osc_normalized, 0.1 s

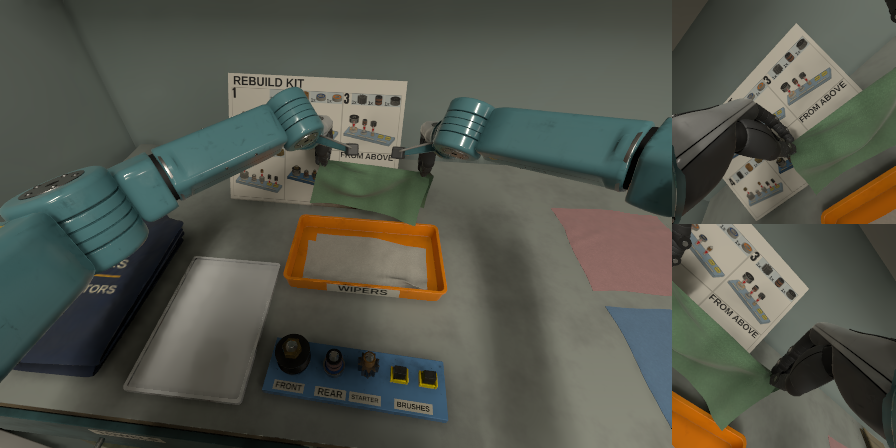R 729 -104 163, 25 -1 -97, 97 0 25, 0, tips 15 34 124, 20 46 124, 5 47 124. L 729 106 163, 25 0 -97, -97 0 -25, 0, tips 17 -45 125, 22 -59 125, 4 -47 126. Base. Head 7 45. Camera 158 10 541, 71 9 -70, 12 -99 0

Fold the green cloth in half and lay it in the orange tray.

[0.007, -0.002, -0.010, -0.001, -0.044, 0.000, 1.00, 0.000, 0.000, 0.000, 0.000, 0.000, 0.000, 0.000, 0.000, 0.000, 0.007, -0.002, -0.009, 0.002, -0.045, 0.001, 1.00, 0.000, 0.000, 0.000, 0.000, 0.000, 0.000, 0.000, 0.000, 0.000, 0.000, 0.000, 0.000, 0.000, 0.000]
